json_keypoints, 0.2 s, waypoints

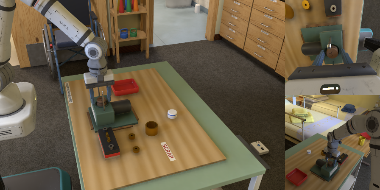R 463 -190 107, 0 0 -100, -100 -4 0, 55. Base. Camera 367 -1162 746, 23 81 -54, 96 -27 0
{"arm": {"points": [462.8, -190.2, 226.9, 499.8, -188.5, 106.8, 425.3, -191.8, 107.0]}, "base": [0.0, 0.0, 0.000]}

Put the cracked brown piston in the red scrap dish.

{"arm": {"points": [462.8, -190.2, 227.7, 479.9, -189.4, 107.7, 445.4, -190.9, 107.7]}}
